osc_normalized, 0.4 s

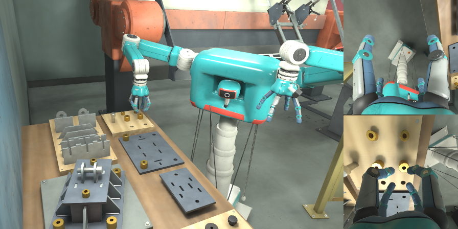R 368 -350 61, 0 0 -100, -22 98 0, 40, tips 0 -26 123, 27 0 123, 0 27 123, -27 0 123. L 419 287 242, 0 0 -100, 98 -22 0, 126, tips 0 73 123, 73 0 123, 0 -73 123, -73 0 123. Base. Camera 1361 377 616, -79 -43 -43, -51 86 7

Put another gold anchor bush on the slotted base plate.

[-0.061, -0.024, -0.065, 0.000, -0.007, 0.000, 0.38, 0.000, 0.000, 0.000, 0.000, 0.000, 0.000, 0.000, 0.000, 0.000, 0.000, 0.000, 0.000, 0.000, 0.000, 0.000, 0.000, 0.000, 0.000, -1.00, 0.000, 0.000, 0.000, 0.000, 0.000, 0.000, 0.000, 0.000, 0.000, 0.000, 0.000, 0.000, 0.000, 0.000, 0.000]
